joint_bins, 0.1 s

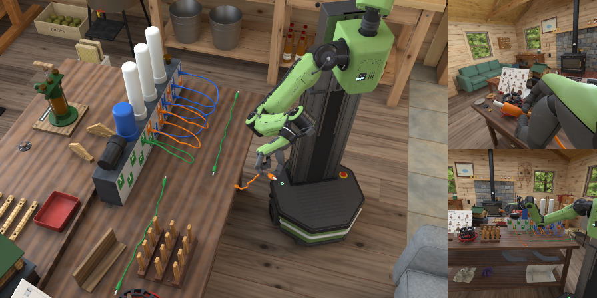R joints 31 50 118 -105 95, 538 -490 1193, 69 -21 -69, -6 -97 22, 0, tips 18 38 105, 19 53 107, 7 45 63, -10 43 56. Torso joints 726. Base. Camera 1353 -774 2345, -64 11 -76, 17 99 0

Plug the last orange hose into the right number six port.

139 119 130 129 117 0 128 128 128 128 128 128 128 128 128 128 128 128 128 128 128 128
